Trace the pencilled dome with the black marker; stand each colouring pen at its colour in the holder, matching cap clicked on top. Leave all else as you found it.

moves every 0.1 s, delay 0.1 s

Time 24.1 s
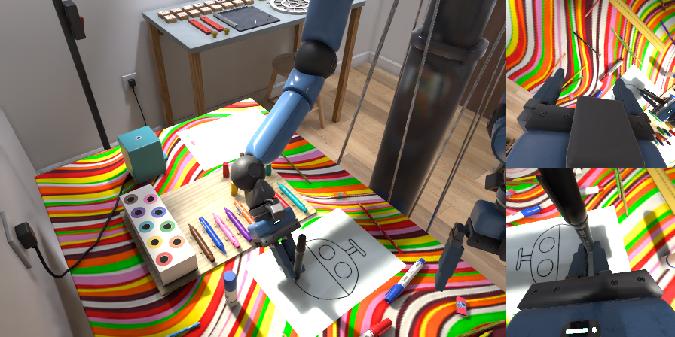C543 R521666355543565437418500443014e535594453 L576614313485594469410500543094e623597391

hold
R499502502
R499502503
R499502504
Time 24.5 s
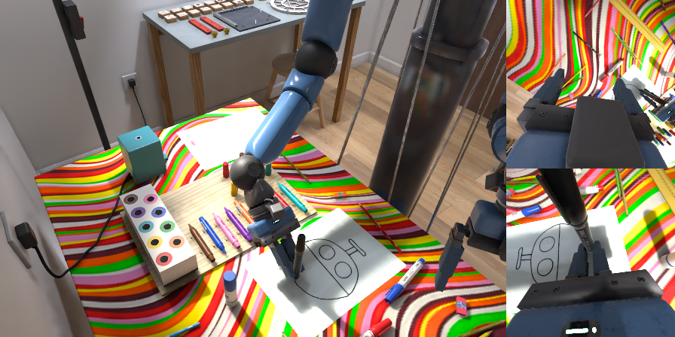C543 R521666356543565437418500443014e535594453 L576614313485594469410500543094e623597391

R498502504
R498502504
R499502504
R499502504
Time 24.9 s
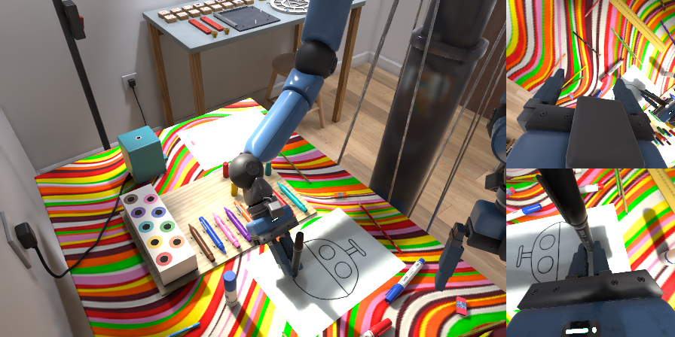C543 R520666357543565437418500443014e535594454 L576614314485594469410500543094e623597391

R499502504
R499502504
R499502504
R499502505
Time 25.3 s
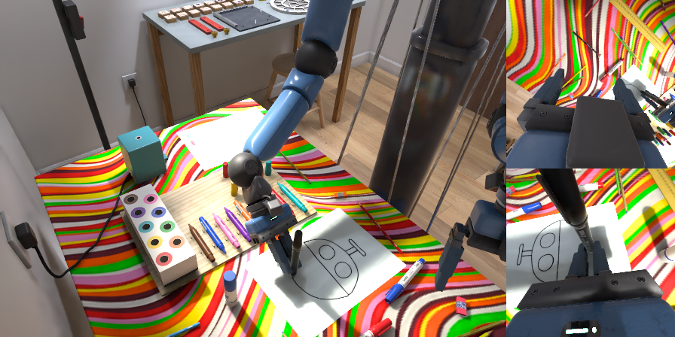C543 R520666358543565437418500443014e536595454 L576614313485594469410500543094e623597391

R499502505
R499502504
R499502504
R499502504
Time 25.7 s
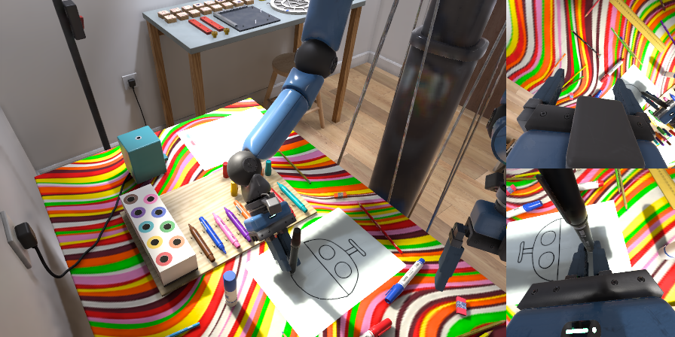C543 R519666359543565437418500443014e536595455 L576614314485594469410500543094e623597391

R500502504
R500502504
R499502504
R499502504
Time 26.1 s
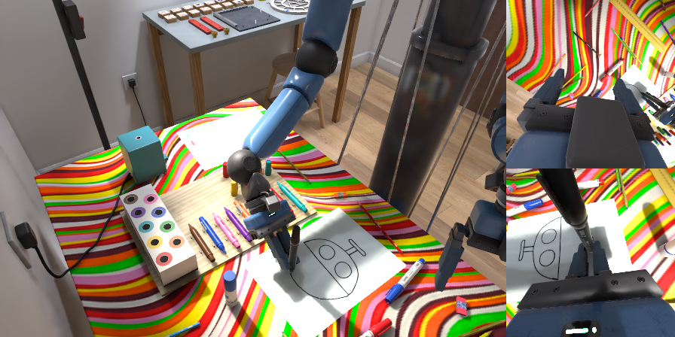C543 R519666360543565437418500443014e536595456 L576614313485594469410500543094e623597391

R500502505
R500502505
R500502504
R500502504
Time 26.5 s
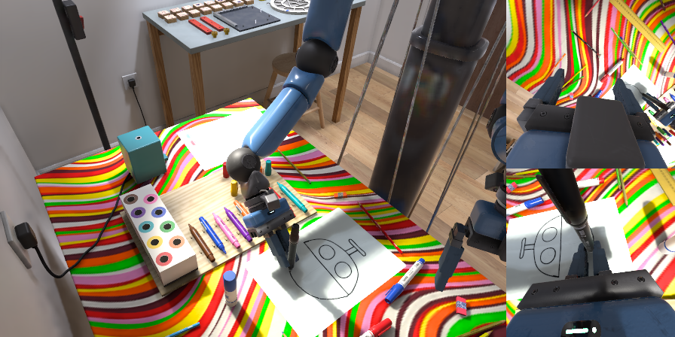C543 R518666362543565437418499443014e537595457 L576614313485594469410500543094e623597391

R500503505
R500502505
R500502505
R500502504
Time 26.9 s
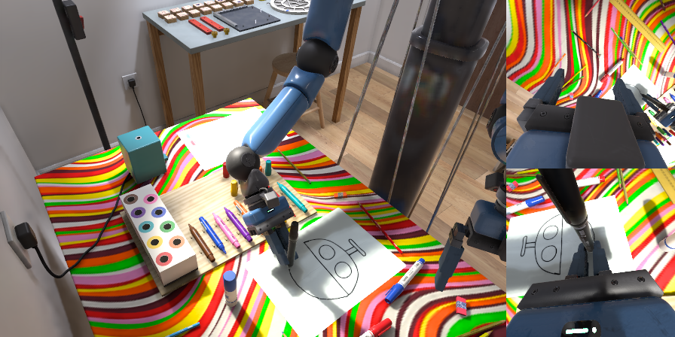C543 R518666363543565437418499443014e537596458 L576614313485594469410500543094e623597391

R500502504
R501502504
R501502504
R501502505
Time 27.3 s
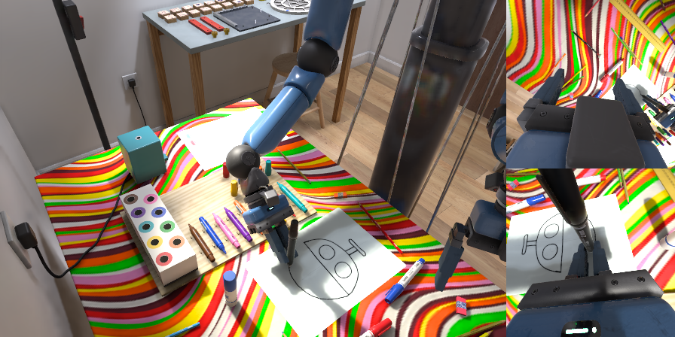C543 R518666364543565437418499443014e538596459 L576614313485594469410500543094e623597391

R500502505
R500502504
R501502504
R501502505
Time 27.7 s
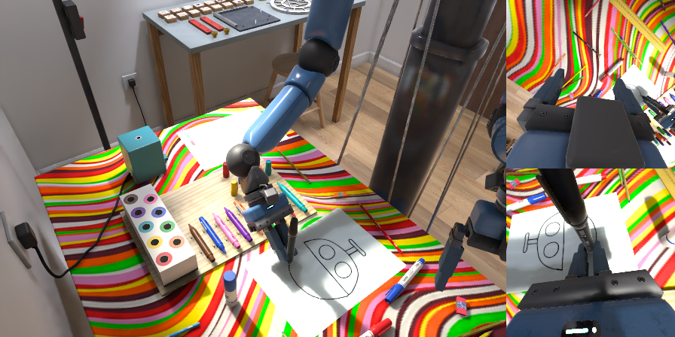C543 R518666365543565437418499443014e538596460 L576614314485594469410500543094e623597391

R501502505
R501502504
R501502504
R501502504
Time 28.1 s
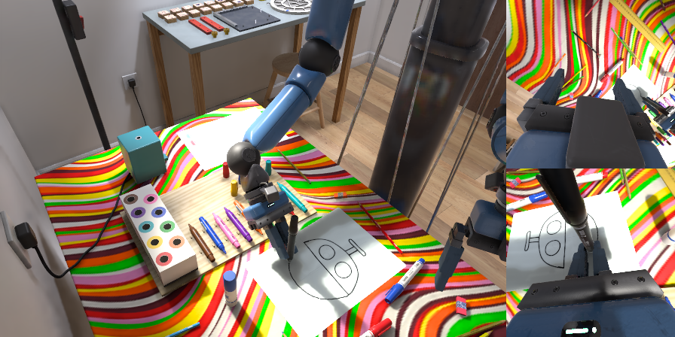C543 R518666367543565437418499443014e539596461 L576614314485594469410500543094e623597391

R501502505
R502502505
R502502504
R502502504
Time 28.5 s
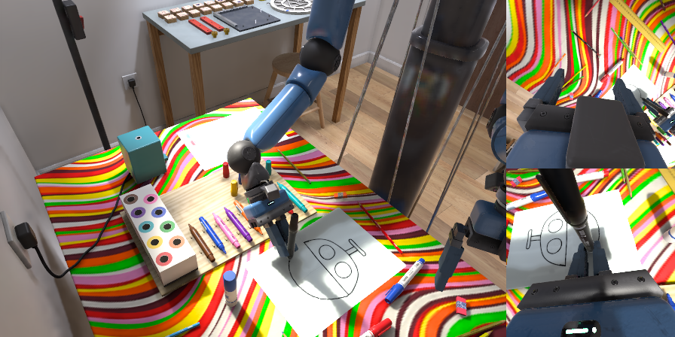C543 R519666368543565437418499443014e540597463 L576614313485594469410500543094e623597391

R501502504
R501502504
R502502504
R502502504
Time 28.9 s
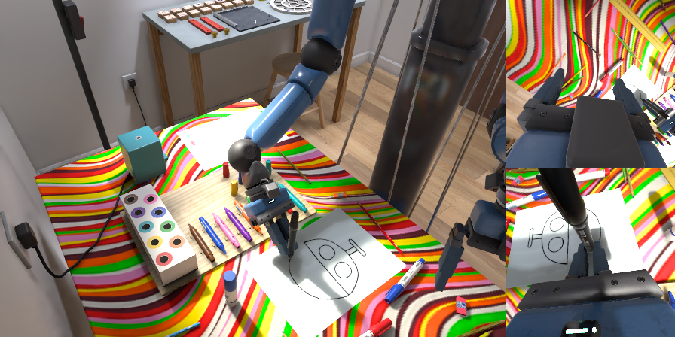C543 R519666370543565437418499443014e540597464 L576614313485594469410500543094e623597391

R502502504
hold
hold
hold
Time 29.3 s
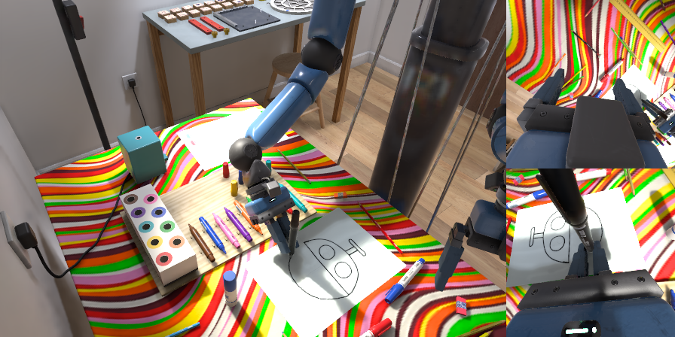C543 R519666370543565437418499443014e541597464 L576614314485594469410500543094e623597391

R501502503
R502502504
R502502505
R502502505
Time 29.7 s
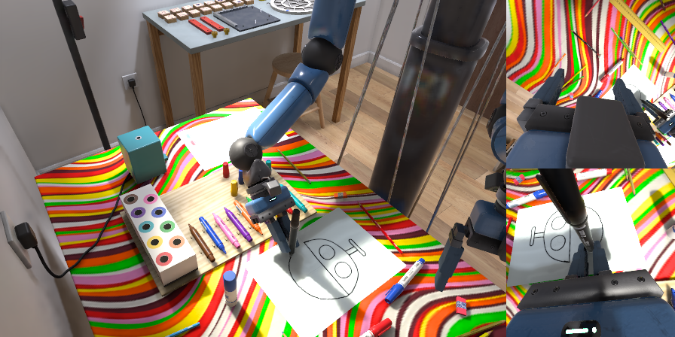C543 R520666371543565437418499443014e541597465 L576614313485594469410500543094e623597391

R502502504
R503502504
R503502504
R502502504
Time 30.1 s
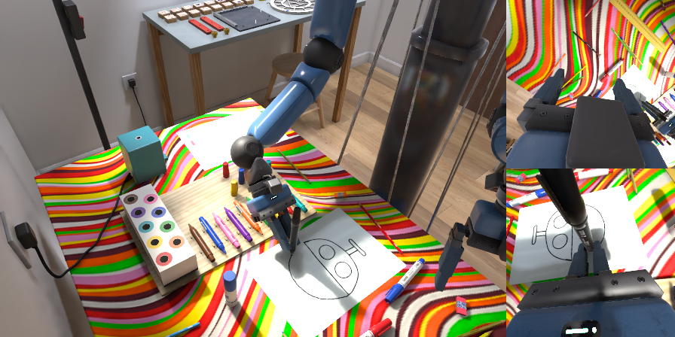C543 R520666372543565437418499443014e542597466 L576614313485594469410500543094e623597391

R502502504
R503502505
R503502504
R503502504
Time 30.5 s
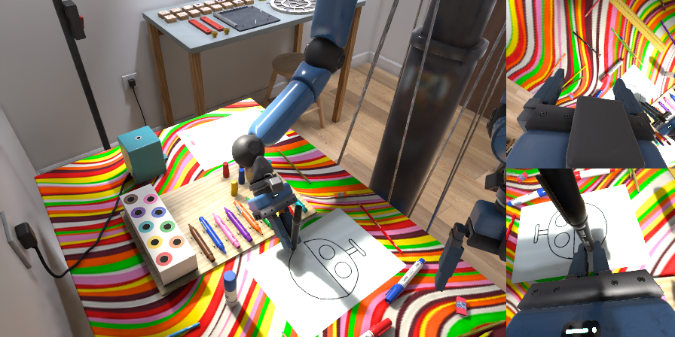C543 R521666373543565437418499443014e543598467 L576614313485594469410500543094e623597391

R503502504
R502502504
R502502504
R503502504
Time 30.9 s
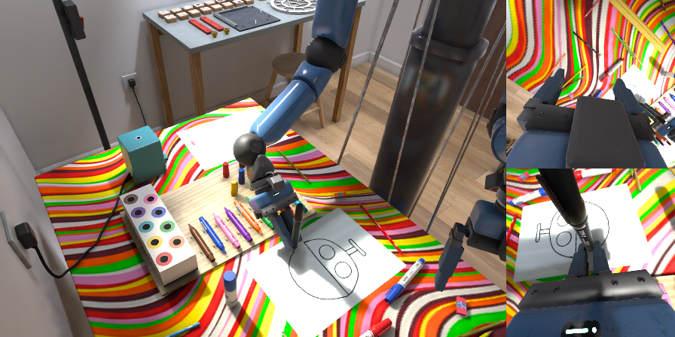C543 R522666375543565437418499443014e544598468 L576614313485594469410500543094e623597391

R503502504
R503502504
R503502504
R503502503
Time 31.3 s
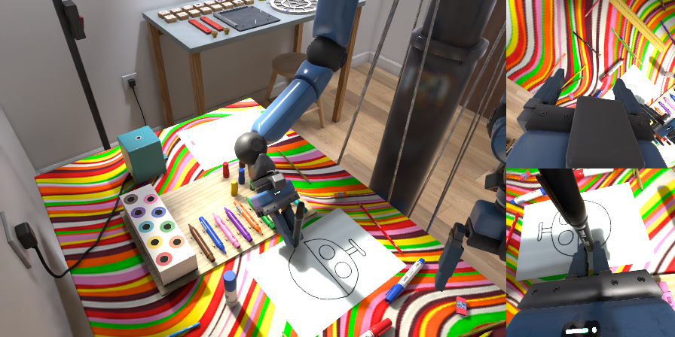C543 R522666376543565437418499443014e545598469 L576614314485594469410500543094e623597391

R503502503
R503502504
R503502504
R503502504
